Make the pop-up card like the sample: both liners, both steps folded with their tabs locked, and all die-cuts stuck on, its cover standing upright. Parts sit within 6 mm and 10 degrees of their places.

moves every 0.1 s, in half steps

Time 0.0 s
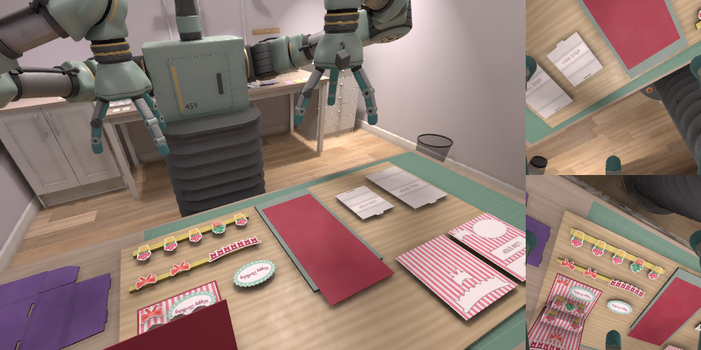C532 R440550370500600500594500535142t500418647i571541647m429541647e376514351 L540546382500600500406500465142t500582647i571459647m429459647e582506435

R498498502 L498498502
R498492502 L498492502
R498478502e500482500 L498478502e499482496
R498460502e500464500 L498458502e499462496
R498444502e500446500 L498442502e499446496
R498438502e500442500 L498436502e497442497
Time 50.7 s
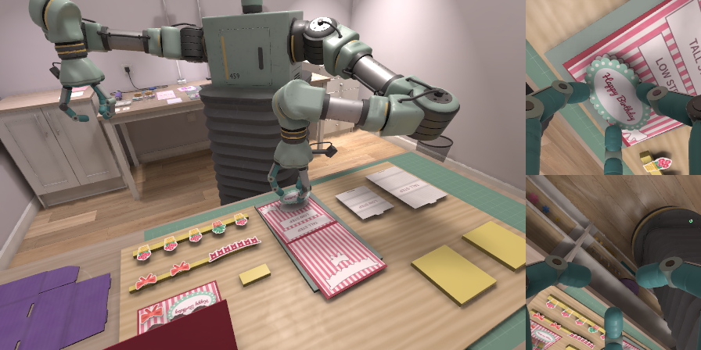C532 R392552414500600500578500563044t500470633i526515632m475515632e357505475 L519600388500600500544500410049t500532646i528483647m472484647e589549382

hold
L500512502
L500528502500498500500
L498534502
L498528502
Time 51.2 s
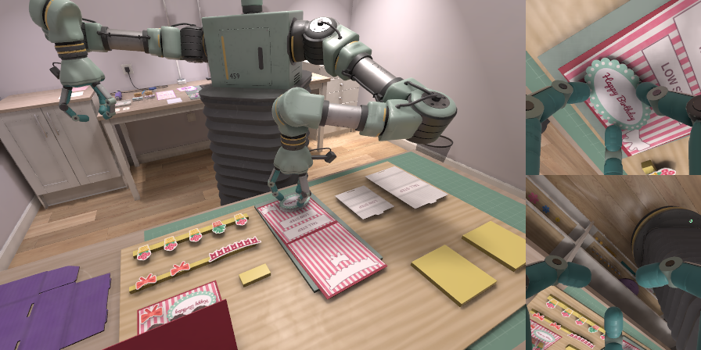C532 R392552415500600500578500563044t500470633i526515632m475515632e357505475 L519605388500600500545500411049t500532646i528483647m472484647e589551383

L500518500
L500514502
L500508502
hold
L502508502
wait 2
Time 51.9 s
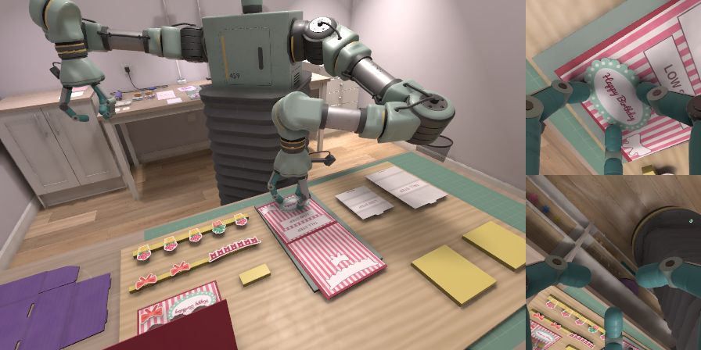C532 R392552415500600500578500563044t500470633i526515632m475515632e357505475 L519606388500600500545500411049t500532646i528483646m472484646e589552384

hold
Lt500501500i500501500m499500500
Lt500507500i506497500m494497500
Lt500511500i509495500m490494500
Lt500512501i510494501m490494501
L502504500t500512502i510495501m491494501
Lt500505501i509495501m491495501
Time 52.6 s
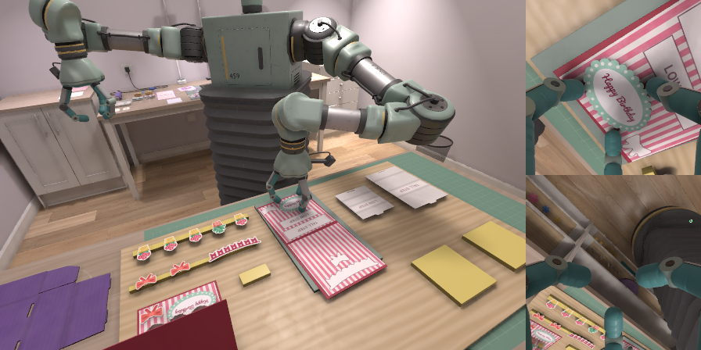C532 R392552415500600500578500563044t500470633i526515632m475515632e357505475 L519607388500600500545500411065t500543647i534480646m466480646e589553384

Lt500504500i509496501
Li507496501m493497501
L501502504i506497501
L501500504t500499500i502499501m498499501
L503498503t500497500i497502500m503502500
L502492502i496502500m504502500
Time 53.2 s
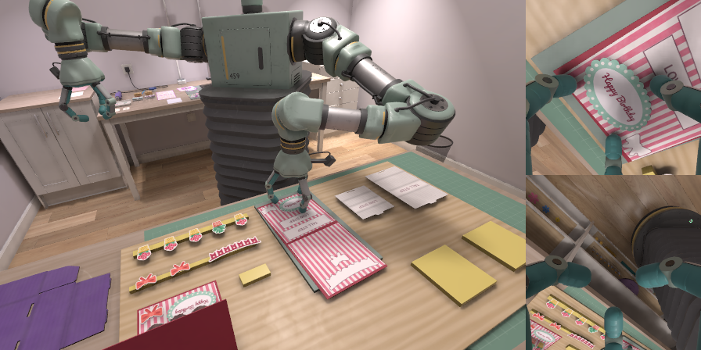C532 R392552414500600500578500563044t500470633i526515632m475515632e357505475 L519606388500600500545500411075t500545647i540477646m460477647e589553384

L502476502i496502500
L500458502i500500501m501500500
L500446502i501499500m499499500
L500446502
L500462502
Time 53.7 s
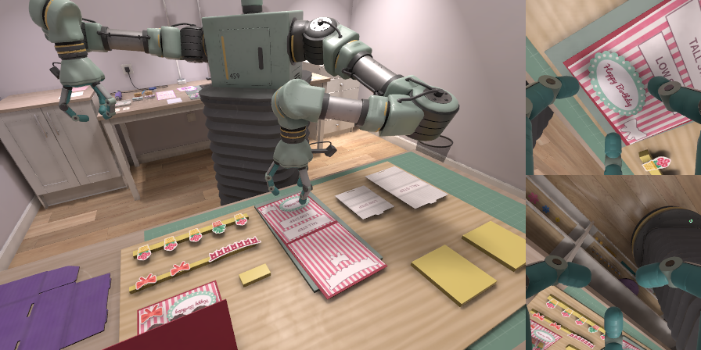C532 R392552415500600500578500563044t500470633i526515632m475515632e357505475 L519599388500600500545500411071t500544647i538478647m463478647e589548382

hold
hold
hold
hold
B500500506
B499501515
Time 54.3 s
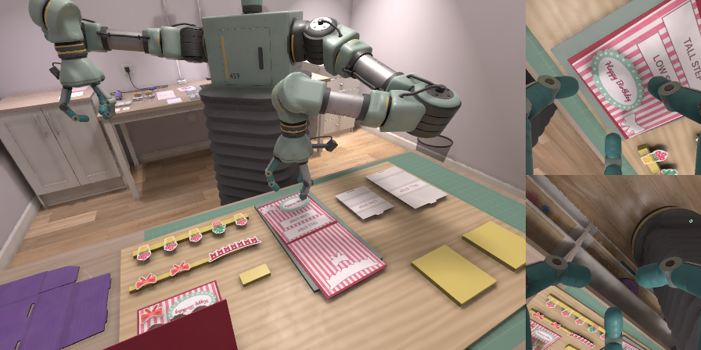C532 R393552413500600500577500564044t500470633i526515632m475515632e357505474 L520596388500600500546500411072t500544647i538478647m462478647e589547381

L502498502 B499502527
B499503537
B498504548
B498504557
B498505565
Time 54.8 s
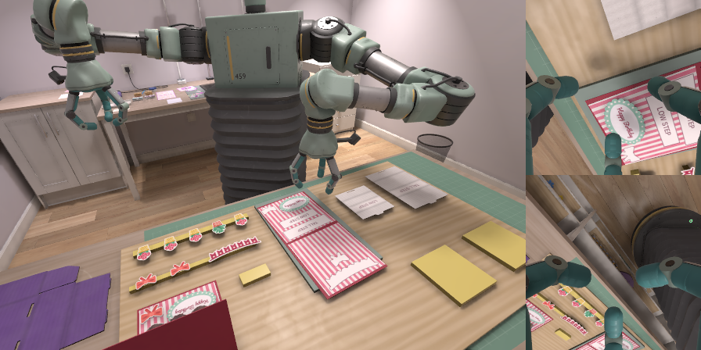C532 R408552397500600500566500576044t500470633i526515632m475515632e362505454 L538596393500600500560500420072t500544647i538478647m462478647e605547396

B497505572
B496506577
B497506581
B497506582
B497506583
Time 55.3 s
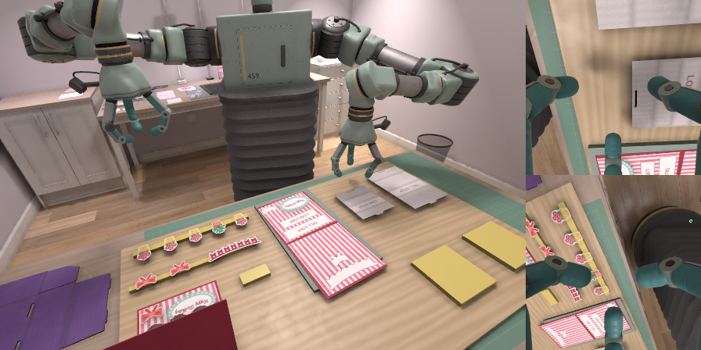C532 R440552376500600500542500591044t500470633i526515632m475515632e379505418 L566597408500600500580500440072t500544647i538478647m462478647e629547429

B497506582
B497506580
B497505575
B497505569
B497505562
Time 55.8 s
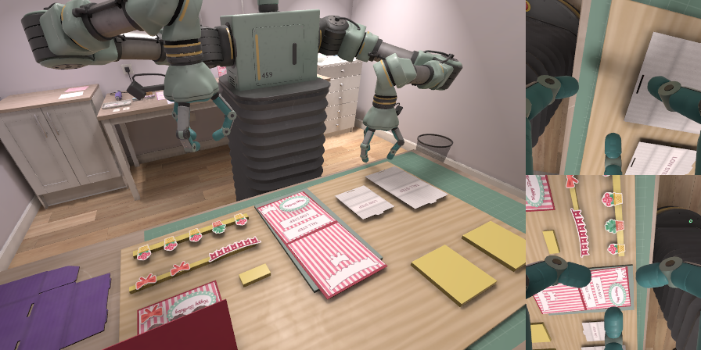C532 R475552365500600500515500599044t500470633i526515632m475515632e406504388 L587596430500600500593500464072t500544647i538478647m462478647e643547468

B498504554
B498503544
B499502533
B499502522
B500501512
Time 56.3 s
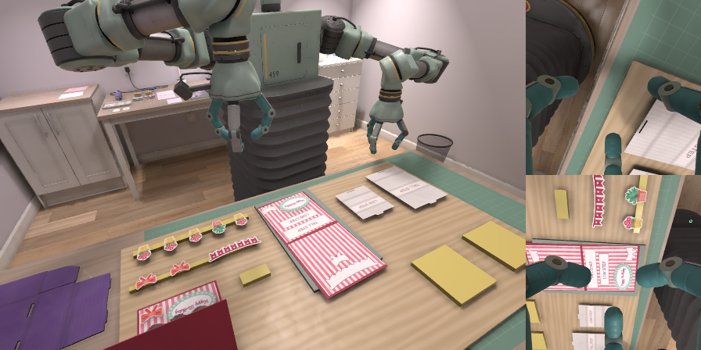C532 R492552363500600500503500600044t500470633i526515632m475515632e423504376 L596597442500600500597500476072t500544647i538478647m462478647e646547489

hold
hold
hold
hold
hold
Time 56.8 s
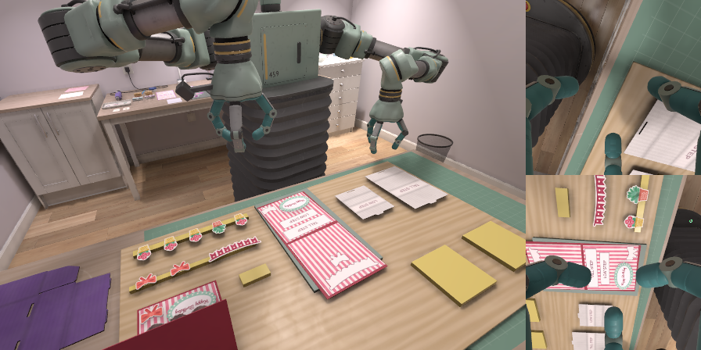C532 R493552363500600500502500600044t500470633i526515632m475515632e424505375 L596596442500600500597500476072t500544647i538478647m462478647e646547490

R484512491500496500500t500502500i499499500m501499500
R462530478500490500500t500503499i498499499m502499499
R433554460500484500500t500505498i495497498m505497498
R412572448500480500500t500501500i499500500m501499500
R400584439500476500500t500499501i500500501m499500501
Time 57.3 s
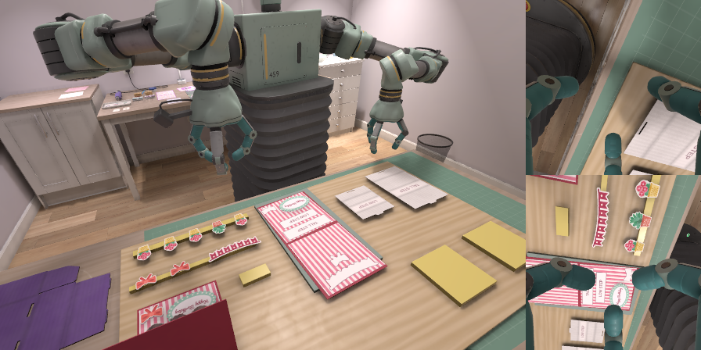C532 R481562355500600501493499600037t500474632i523513631m477513631e417509379 L596596442500600500597500476072t500544647i538478647m462478647e646547490

R395588436500474500500
R393588434498472500500
R393588434498474500500
R393590434498474500500
R395590434498474500500
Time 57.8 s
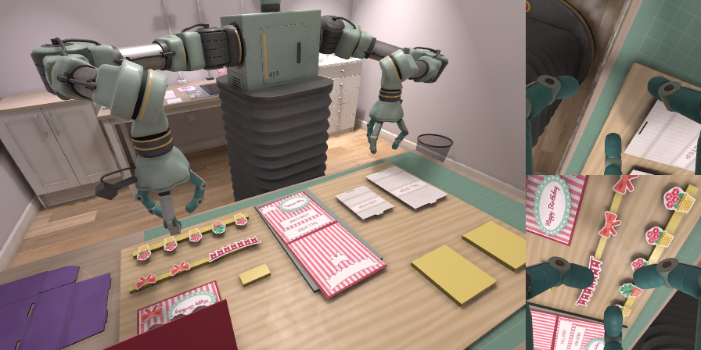C532 R457583340500600501473499596039t500472633i524514632m476514632e405517387 L595596442500600500597500476072t500544647i538478647m462478647e646547490

R397588435498474500500
R402582440498474500500
R426570455498480500500
R453556474498488500500
R479534488498494500500
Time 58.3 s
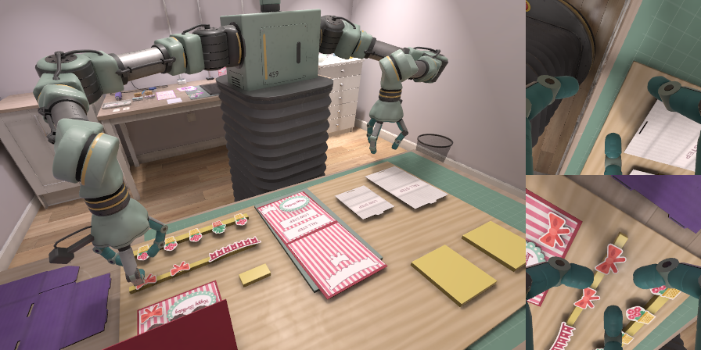C532 R440600330500600501458499591039t500472633i524514632m476514632e404522388 L595596442500600500597500476072t500544647i538478647m462478647e646547490

hold
hold
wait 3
R503496503
hold
hold
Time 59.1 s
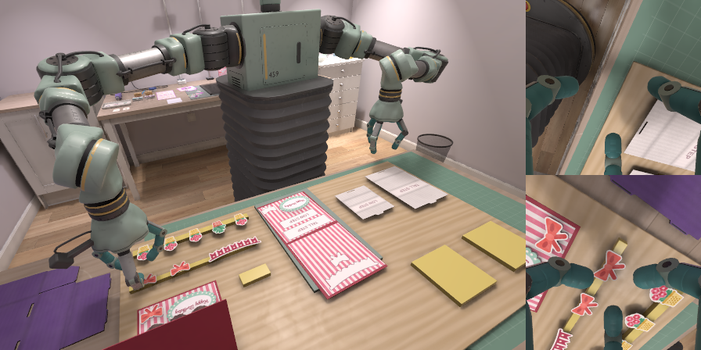C532 R440601330500600500458500591039t500472633i524514632m476514632e404523388 L595596442500600500597500476072t500544647i538478647m462478647e646547490

hold
R502518502
R504538501
R502548502
R502538502
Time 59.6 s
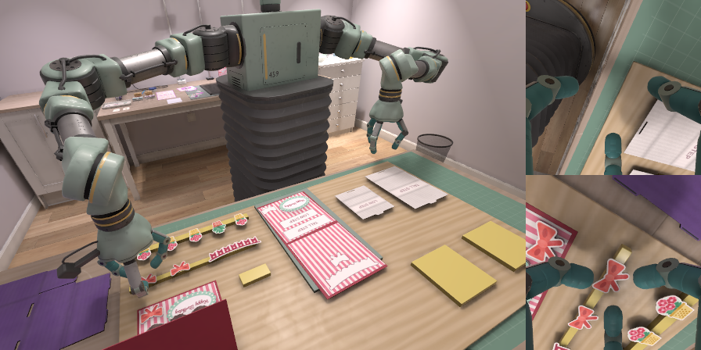C532 R440607329500600500458500591039t500472633i524514632m476514632e405525387 L595596442500600500597500476072t500544647i538478647m462478647e646547490

R501522504
hold
hold
hold
R500496502
Rt500504500i497498500m503498500
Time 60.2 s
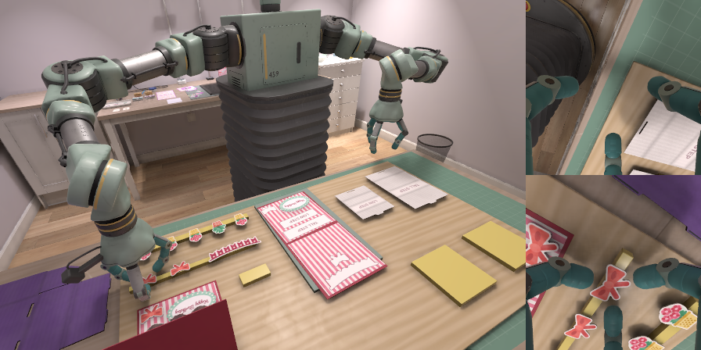C532 R440609329500600500458500591039t500472633i524514632m476514632e406526387 L595596442500600500597500476072t500544647i538478647m462478647e646547490

Rt500505500i496498500m504498500
Ri496498500m504498500
Rt500503500i496498500m504498500
Rt500503500i496498500m504498500
Rt500503500i496498500m504498500
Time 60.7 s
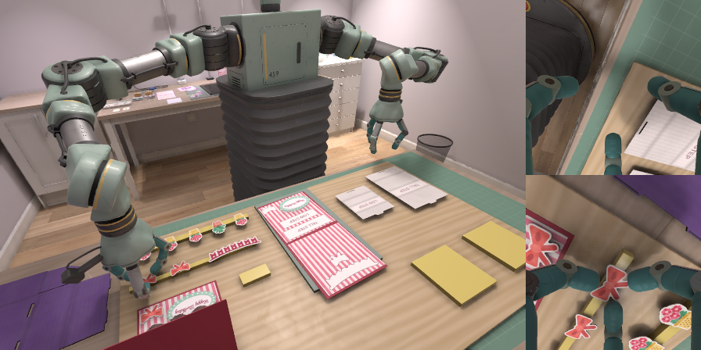C532 R440609329500600500458500591027t500478633i519511632m481511632e406526387 L595596442500600500597500476072t500544647i538478647m462478647e646547490

Rt500503500i496497500m504498500
Rt500503500i496497500m504498500
Rt500504500i496497500m504498500
Rt500504500i496498500m504497500
Rt500504500i496498500m504497500
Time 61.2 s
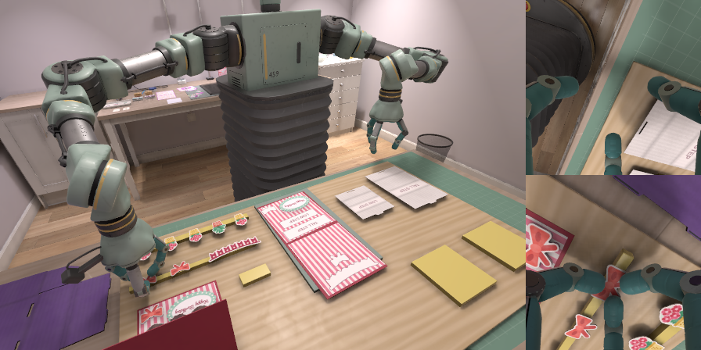C532 R440609329500600500458500591014t500484633i513507633m487508633e406526387 L595596442500600500597500476072t500544647i538478647m462478647e646547490

Rt500504500i496498500m504497500
Rt500505500i496498500m504498500
Rt500505500i496498500m504498500
Rt500505500i496498500m504498500
Rt500505500i496497500m504498500
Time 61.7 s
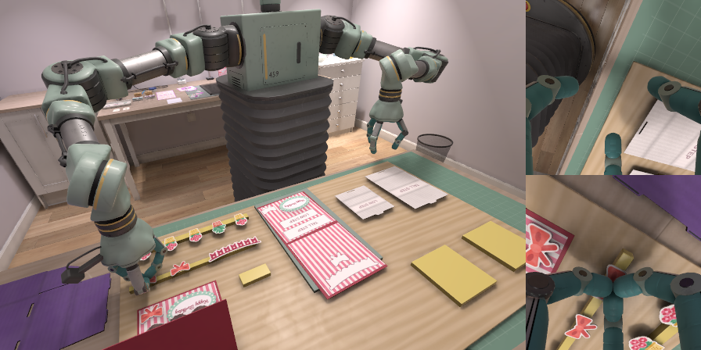C532 R440609329500600500458500591001t500491633i507504633m493504633e406526387 L595596442500600500597500476072t500544647i538478647m462478647e646547490

Rt500505500i496498500m504498500
Rt500502499i497498498m503498498
Rt500503498i496498497m504498497
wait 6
R500490502
R500480502
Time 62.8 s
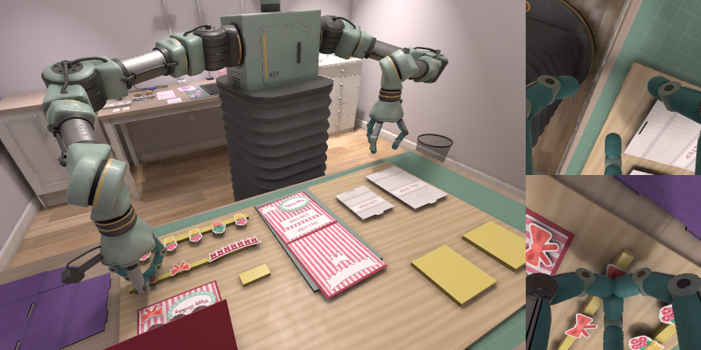C532 R440609329500600500458500591000t500492634i507504634m493504634e406526387 L595596442500600500597500476072t500544647i538478647m462478647e646547490

R503458503
R511442512
R541442536e493476504
R572456566
R598472588500498500500
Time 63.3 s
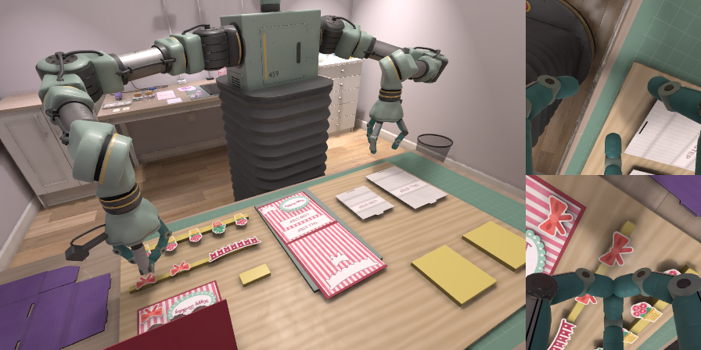C532 R446600334500600500458500591000t500492634i507504634m493504634e404522388 L595596442500600500597500476072t500544647i538478647m462478647e646547490

R608482596
R611490600
R611494600500498500500
R611500600
R611504600e556510458
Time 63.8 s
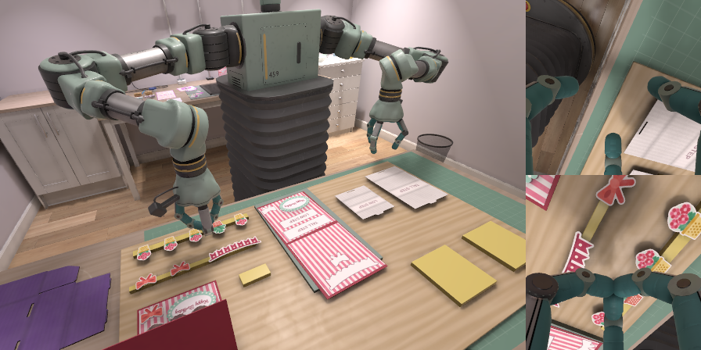C532 R470598355500600499456501590000t500492634i507504634m493504634e408523385 L595596442500600500597500476072t500544647i538478647m462478647e646547490

R609510600502498500500e569516453
R609514598e583516448
R606518595
R598520588
R582512572500498498500
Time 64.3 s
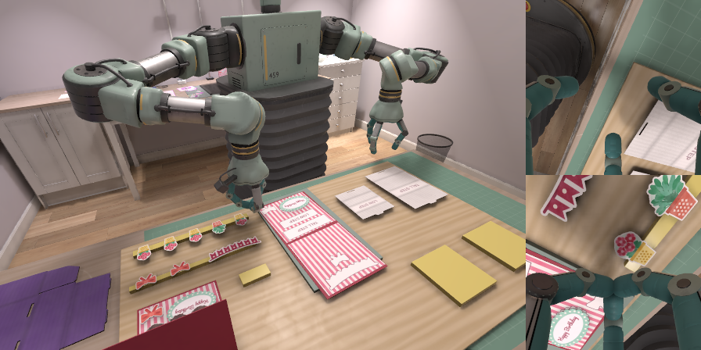C532 R494601375500600500455500590000t500492634i507504634m493504634e426527374 L596597442500600500597500476072t500544647i538478647m462478647e646547490

R560510556
R532504534
hold
R501498504
hold
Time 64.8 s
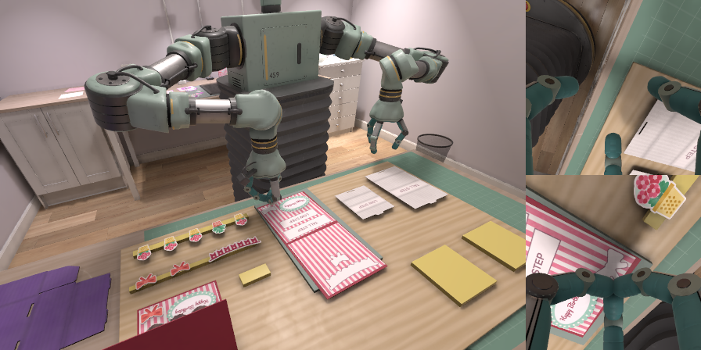C532 R502603383500600499455501589000t500492634i507504634m493504634e435530370 L596596442500600500597500476072t500544647i538478647m462478647e646547490

hold
hold
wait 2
R496500501
hold
hold
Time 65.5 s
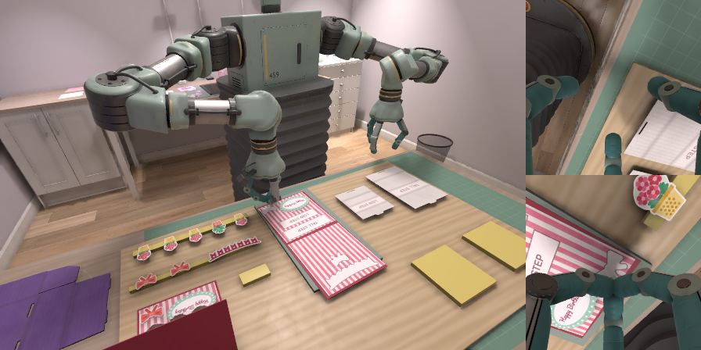C532 R502603382500600500455500589000t500492634i507504634m493504634e434530371 L596596442500600500597500476072t500544647i538478647m462478647e646547490

hold
R488488492
R473480480t500497499i501501499m499501499
R444478453500502500500t500488500i511506499m490506499
R421486432t500484500i517509499m484509499
R401490416t500483501i515509500m485509500
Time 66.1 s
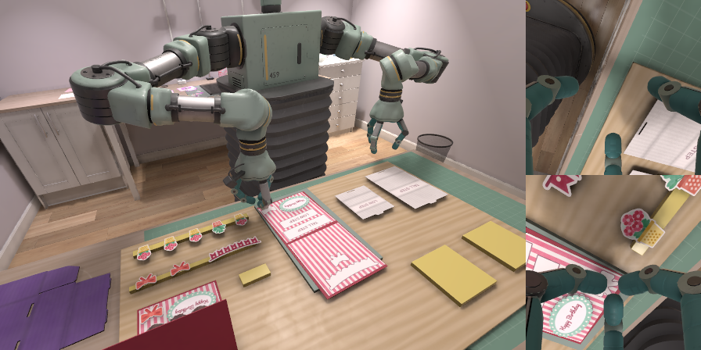C532 R494601376500600500455500590019t500482633i515509633m485509633e425527374 L596597442500600500597500476072t500544647i538478647m462478647e646547490

R393494410500502500500
R390492406t500495500
R390492406t500499499m498501500
R390492406e449482536
R390492406500502500500
